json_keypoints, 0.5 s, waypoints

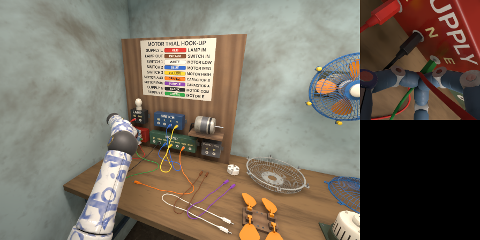R 696 277 78, 65 -6 -76, 30 -89 33, 0, tips 0 -9 133, 5 3 130, -7 6 134. Base. Camera -66 -306 547, 88 35 -33, 37 -93 2
{"arm": {"points": [617.7, 285.0, 168.8, 692.8, 286.2, 74.7, 698.8, 268.3, 81.4], "thumb": [0.0, -8.8, 133.4], "index": [4.6, 2.9, 130.3], "middle": [-7.5, 6.4, 134.1]}, "base": [0.0, 0.0, 0.000]}

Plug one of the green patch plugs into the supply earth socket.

{"arm": {"points": [622.0, 284.3, 164.7, 699.2, 295.4, 71.1, 711.1, 257.1, 86.2], "thumb": [0.0, 14.2, 112.4], "index": [-18.6, -11.1, 104.2], "middle": [20.5, -11.6, 100.1]}, "base": [0.1, 0.0, 0.000]}
